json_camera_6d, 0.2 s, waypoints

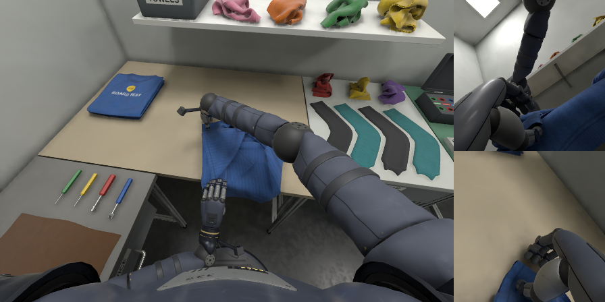R -94 -125 803, 0 58 82, -24 -79 56, 35, tips 15 22 124, 21 72 125, 4 72 126, -13 72 122, -28 74 109. L -14 128 626, 17 -64 75, -5 76 65, 29, tips 15 -25 124, 21 -69 125, 4 -69 125, -13 -69 122, -28 -71 110. Base. Head 0 54. Camera 596, 0 -58 -81
{"right": {"position": [-0.094, -0.125, 0.803], "rotation": [-0.971, 0.192, -0.140, -0.237, -0.793, 0.561], "gripper": 0.035, "thumb": [0.015, 0.022, 0.124], "index": [0.021, 0.072, 0.125], "middle": [0.004, 0.072, 0.126], "ring": [-0.013, 0.072, 0.122], "little": [-0.028, 0.074, 0.109]}, "left": {"position": [-0.014, 0.128, 0.626], "rotation": [0.985, 0.144, -0.098, -0.046, 0.757, 0.652], "gripper": 0.029, "thumb": [0.015, -0.025, 0.124], "index": [0.021, -0.069, 0.125], "middle": [0.004, -0.069, 0.125], "ring": [-0.013, -0.069, 0.122], "little": [-0.028, -0.071, 0.110]}, "base": [0.000, 0.000, 0.000], "head": [-0.001, 0.950]}

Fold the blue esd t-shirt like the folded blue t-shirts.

{"right": {"position": [-0.094, -0.124, 0.804], "rotation": [-0.971, 0.192, -0.140, -0.237, -0.793, 0.560], "gripper": 0.026, "thumb": [0.015, 0.026, 0.124], "index": [0.021, 0.067, 0.125], "middle": [0.004, 0.066, 0.126], "ring": [-0.013, 0.067, 0.122], "little": [-0.028, 0.071, 0.109]}, "left": {"position": [-0.014, 0.128, 0.626], "rotation": [0.984, 0.146, -0.100, -0.046, 0.755, 0.654], "gripper": 0.021, "thumb": [0.015, -0.029, 0.124], "index": [0.021, -0.066, 0.125], "middle": [0.004, -0.064, 0.125], "ring": [-0.013, -0.064, 0.122], "little": [-0.028, -0.067, 0.110]}, "base": [0.000, 0.000, 0.000], "head": [-0.001, 0.950]}
